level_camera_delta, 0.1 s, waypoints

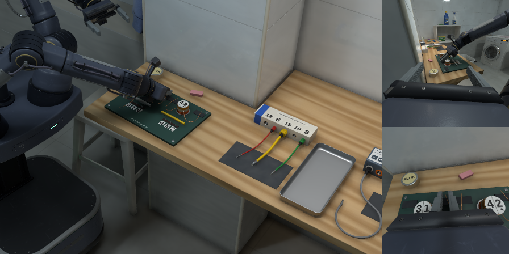R -53 1218 1545, 48 62 62, 79 0 -61, 14. L -250 1104 1769, 58 7 -81, -81 12 -57, 110. Camera 2099, 2 67 75, 100 -3 0

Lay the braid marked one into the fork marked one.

R503504503500500500497 L499500499500500500500
